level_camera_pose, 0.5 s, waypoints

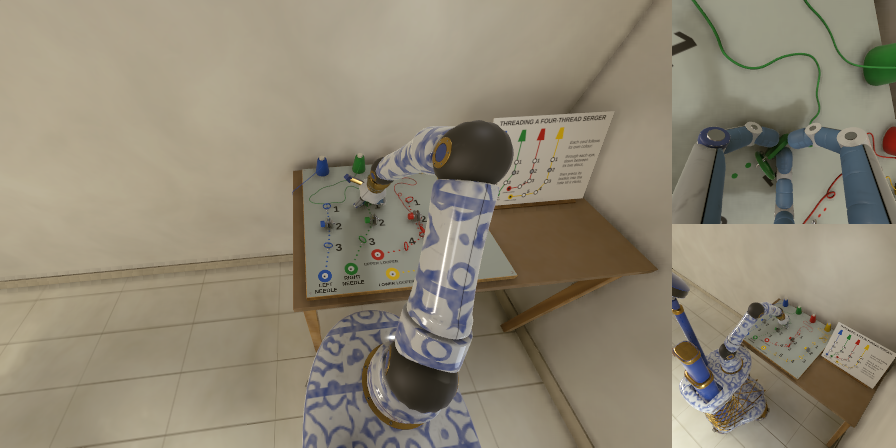R 114 645 629, -7 89 45, 79 -22 56, 13, tips 0 -15 133, 11 7 132, -12 8 133. Base. Head -6 51. Camera 1430, 0 78 62, 100 0 0
R528661407493589545579478556013t500500500i500500500m500500500 B500500500 E500500

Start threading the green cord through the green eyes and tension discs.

R528661407493589545579478556017t500498500i502501500m498501500 E501500
